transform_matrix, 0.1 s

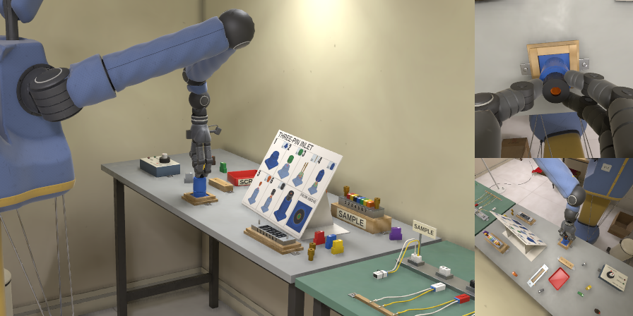R 689 -138 115, 0 0 -100, -31 -95 0, 22, tips 0 -23 176, 15 22 178, -15 21 178. Camera -1012 -2245 859, 65 72 -25, 75 -66 1
matrix: 0.950 -0.312 0.002 0.689 -0.312 -0.950 0.002 -0.138 0.001 -0.002 -1.000 0.115; gripper: 0.022; thumb: 0.000 -0.023 0.176; index: 0.015 0.022 0.178; middle: -0.015 0.021 0.178

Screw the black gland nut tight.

matrix: 0.731 -0.682 0.001 0.690 -0.682 -0.731 0.002 -0.139 -0.001 -0.002 -1.000 0.113; gripper: 0.007; thumb: 0.000 0.000 0.167; index: 0.015 0.005 0.172; middle: -0.015 0.006 0.173
